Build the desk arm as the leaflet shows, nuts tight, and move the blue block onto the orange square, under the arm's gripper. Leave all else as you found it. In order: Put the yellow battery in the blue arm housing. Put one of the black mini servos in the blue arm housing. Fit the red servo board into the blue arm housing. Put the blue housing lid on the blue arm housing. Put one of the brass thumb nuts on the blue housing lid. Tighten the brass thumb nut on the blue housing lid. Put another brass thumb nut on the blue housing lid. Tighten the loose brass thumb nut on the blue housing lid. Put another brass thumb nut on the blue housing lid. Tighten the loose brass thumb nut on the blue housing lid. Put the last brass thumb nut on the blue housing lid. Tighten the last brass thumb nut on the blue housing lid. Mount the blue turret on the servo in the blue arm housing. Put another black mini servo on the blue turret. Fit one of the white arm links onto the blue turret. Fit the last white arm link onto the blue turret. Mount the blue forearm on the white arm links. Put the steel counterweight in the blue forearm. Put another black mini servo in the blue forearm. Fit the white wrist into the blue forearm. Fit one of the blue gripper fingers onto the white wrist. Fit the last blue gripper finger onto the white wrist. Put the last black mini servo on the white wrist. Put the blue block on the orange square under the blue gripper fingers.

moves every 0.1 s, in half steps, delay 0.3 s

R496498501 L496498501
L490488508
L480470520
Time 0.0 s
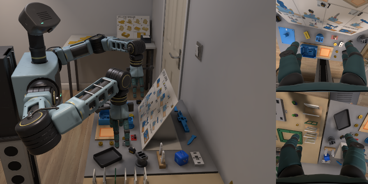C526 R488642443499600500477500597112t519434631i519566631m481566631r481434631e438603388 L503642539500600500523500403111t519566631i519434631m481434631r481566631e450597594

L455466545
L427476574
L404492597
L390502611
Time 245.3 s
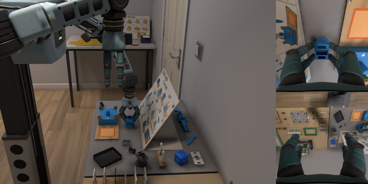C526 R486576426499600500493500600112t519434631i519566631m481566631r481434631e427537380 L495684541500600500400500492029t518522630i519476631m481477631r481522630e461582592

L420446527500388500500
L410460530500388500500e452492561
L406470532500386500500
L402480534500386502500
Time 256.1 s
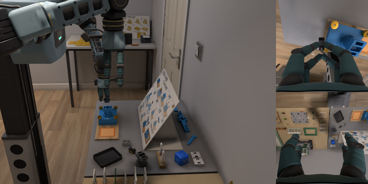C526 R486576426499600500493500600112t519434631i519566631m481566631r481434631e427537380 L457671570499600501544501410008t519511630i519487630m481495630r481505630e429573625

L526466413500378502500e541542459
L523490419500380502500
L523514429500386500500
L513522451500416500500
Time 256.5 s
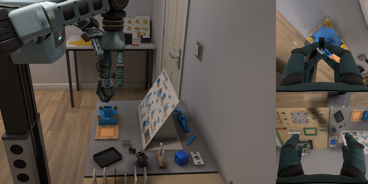C526 R486576426499600500493500600112t519434631i519566631m481566631r481434631e427537380 L462665557498600501590502455008t519511630i519487630m481495630r481505630e434579620

hold
hold
hold
hold
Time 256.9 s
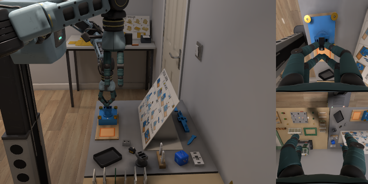C526 R486576426499600500493500600112t519434631i519566631m481566631r481434631e427537380 L465667547497600500600503504008t519511630i519487630m481495630r481505630e438586614

hold
hold
hold
hold
L498498502
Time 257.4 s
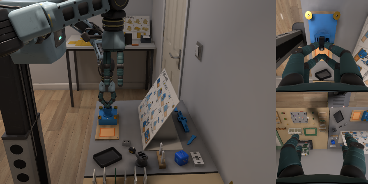C526 R486576426499600500493500600112t519434631i519566631m481566631r481434631e427537380 L465667547498600500600502507008t519511630i519487630m481495630r481505630e438586614

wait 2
L498500502500498500500
L498504502
L498508502
L498512502
L498514502
L498514502
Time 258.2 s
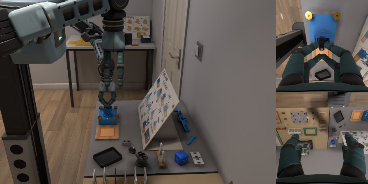C526 R486576426499600500493500600112t519434631i519566631m481566631r481434631e427537380 L465667547498600500600502507008t519511630i519487630m481495630r481505630e437586614

L498516502
L496516502
L498516502
L498514502
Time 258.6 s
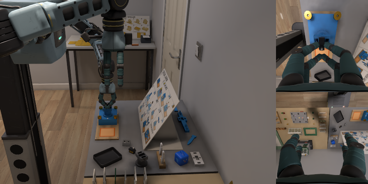C526 R486576426499600500493500600112t519434631i519566631m481566631r481434631e427537380 L465669547498600500600502508008t519511630i519487630m481495630r481505630e437587613

hold
hold
hold
Lt500488495i500521490m500519489r500481489
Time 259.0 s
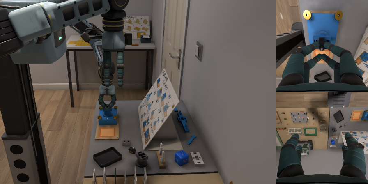C526 R486576426499600500493500600112t519434631i519566631m481566631r481434631e427537380 L465672547498600500600502508008t519511630i519487630m481495630r481505630e437588612

Lt500495498i500509496m500508496r500492496
Lt500501500i500499500m500499500r500501500
L498500500t500503500i500497500m500497500r500503500
Lt500505500i500496500m500496500r500504500
Lt500507500i500494500m500490500r500511500
Lt500506501m500490501
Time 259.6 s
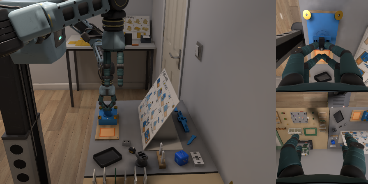C526 R486576426499600500493500600112t519434631i519566631m481566631r481434631e427537380 L465672547498600500600502508012t519513630i519485631m481492630r481507630e437588612

Lt500502501i500498501r500509501
Lt500502502
Lm500498500
Lt500503501i500498501
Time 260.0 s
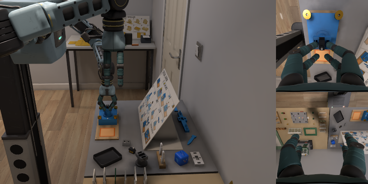C526 R486576426499600500493500600112t519434631i519566631m481566631r481434631e427537380 L465672547498600500600502508019t519518630i519482630m481483631r481517631e437588612

hold
Lt499504501i500497501
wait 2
Lt500504501
R498498502500498498500t500507500i500493500m500493500r500507500 L498496502i500496501
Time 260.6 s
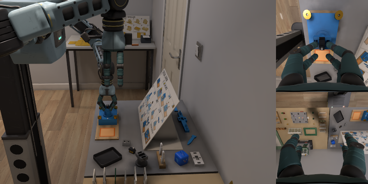C526 R486576426499600500493500600112t519434631i519566631m481566631r481434631e427537380 L465672547498600500600502508019t518518631i519482631m481481631r481519631e437588612

R504496504500488496500t500512500i500488500m500488500r500512500 L498472502t500505501
R509506509501474492500t500511500i500489500m500489500r500511500 L498444502i500495501
R521548515503452484500t500511500i500489500m500489500r500511500 L498418502t500501500i500498500
R531596524506432476500t500511500i500489500m500489500r500511500 L498412502t500498499i500501499
R538634529510416473500t500511500i500489500m500489500r500511500 L498434500t500497499
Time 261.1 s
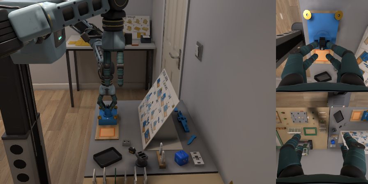C526 R486576426501600500491500600098t519443631i519558632m481558632r481442632e427537380 L465670547498600500600502508025t518521632i519480632m481481631r481519631e437587613

R542650531514408471500t500511500i500490500m500490500r500510500e486648505
R542656531518406471500t500511500i500490500m500490500r500510500e477632513 Li500501500
R542658531522406473500t500511500i500489500m500489500r500511500e479606517
R544658531524408475500t500512500i500489500m500489500r500511500e489588519 L498498502
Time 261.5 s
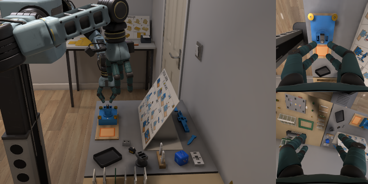C526 R492590430510599506457499590073t519456631i519546632m481546632r481454632e427553379 L465658547498600499600502508024t518520631i519480631m481481631r481519631e437583616

R546658529525408478500t500512499i500489499m500489499r500511499e504592528
R548660529527408482500t500506499i500488499m500488499r500512499e521606543
R548660529529408484500t500505500i500494500m500494500r500506500e538616561
R546652529529412488500t500503500i500495500m500495500r500505500
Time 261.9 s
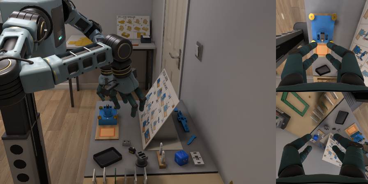C526 R499614434515596525418498558047t519470632i519534632m481534632r481466632e426568382 L465657547498600500600502508022t518519631i519481631m481481631r481519631e437583616

R540634529527422492500t500501500i500498500m500498500r500502500
R525592524518444495500t500508497i500486496m500486496r500514496
R511550517t500501500i500497500m500497500r500503500
Rt500508498i500488497m500488497r500512497
